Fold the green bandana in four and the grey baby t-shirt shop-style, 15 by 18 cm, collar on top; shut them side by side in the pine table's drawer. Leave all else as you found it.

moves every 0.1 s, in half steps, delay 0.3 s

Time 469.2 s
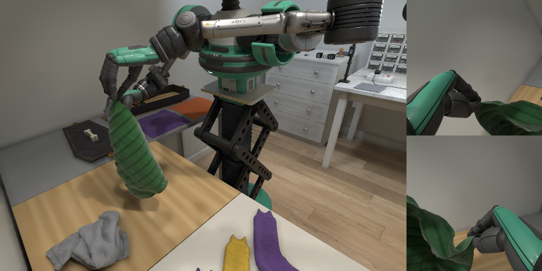C530 R427581409490567426407468483000t513541625i520550626m504550626r487547621l472549610e437585527 L445547378454588487585548522000t514461626i520449626m505450625r487453622l472451609e573513376

R483472514518482515500 L514514497501502496500
R483470514518482515500 L513514499501502496500
R482472513520482514500 L513514499501502496500
R482472513520482514500 L513512499501504496500
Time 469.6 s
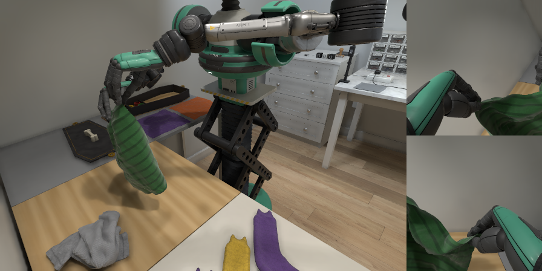C530 R424576412492575435414462467000t513541625i520550626m504550626r487547621l472549610e429578530 L448549378455589490587546520000t514461626i520449626m505450625r487453622l472451609e575514377

R483472514518482515500 L513512499501504496500
R483470514518482515500 L513514499501504496500
R485472513518482515500 L513512499
R483472511518482515500 L513512496501502496500
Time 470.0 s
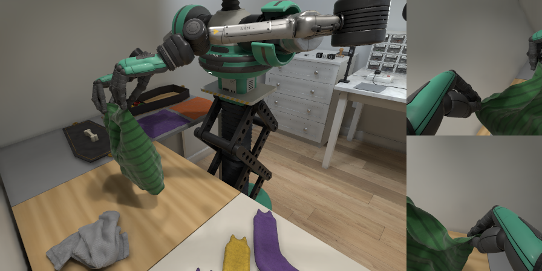C530 R420571415491583444423459451000t513541625i520550626m504550626r487547621l472549610e424570532 L450552377458590491588543519000t514461626i520449626m505450625r487453622l472451609e577514377

R485472513518482515500 L513514496501504496500
R483472514521482515500 L513514496500504494500
R483474514520484514500 L513512499
R485476513517484514500 L513510499500502497500
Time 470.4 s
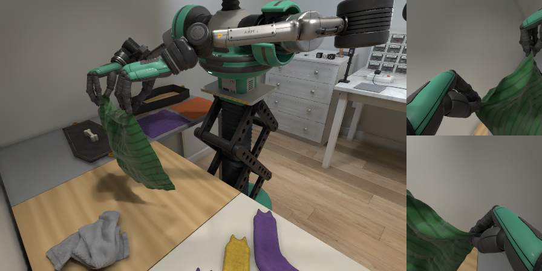C530 R417565417488588454435458437000t512541625i520550625m504550626r487547621l472549610e419563534 L453555377460591493590541518000t514461626i520449626m505450625r487453622l472451609e579515377

R489478511514486511500 L510510499501502496500
R492482509511490508500 L507508499
R493488504507492507500 L504504499501502499500
R496494501504496504500 L504502499
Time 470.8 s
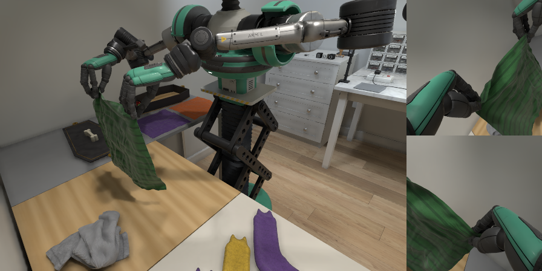C530 R414561421483592464447461425000t512541625i520550625m504550626r487547621l472549610e417557535 L456558376462592493591539516000t514461626i520449626m505450625r487453622l472451609e580516378

R499498501
hold
L500500500
hold
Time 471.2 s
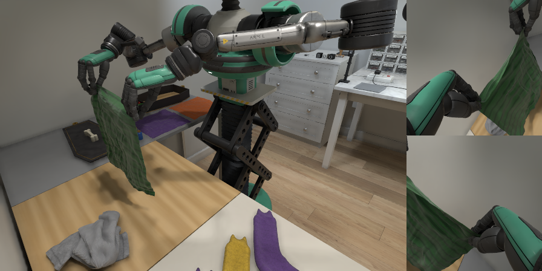C530 R412559421481593468452463420000t512542625i520550625m504550626r487547621l472549610e415554535 L456559376463593495591538515000t514461626i520449626m505450626r487453622l472451609e581516378

hold
hold
hold
hold
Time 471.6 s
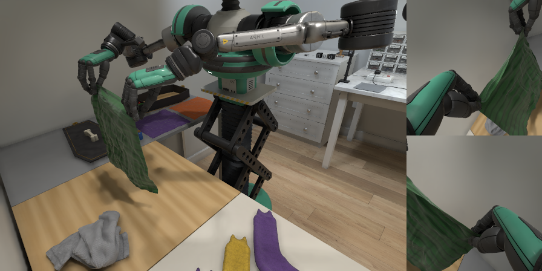C530 R412559422481593468452463421000t512542625i520550625m504550626r487547621l472549610e415554535 L456559376463593495591538515000t514461626i520449626m505450626r487453622l472451609e581516378

hold
hold
hold
hold
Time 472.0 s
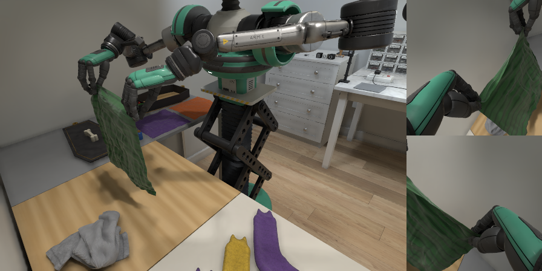C530 R412559422481593468452463421000t512542625i520550625m504550626r487547621l472549610e415554535 L456559376463593495591538515000t514461626i520449626m505450626r487453622l472451609e581516378

hold
hold
hold
hold
hold
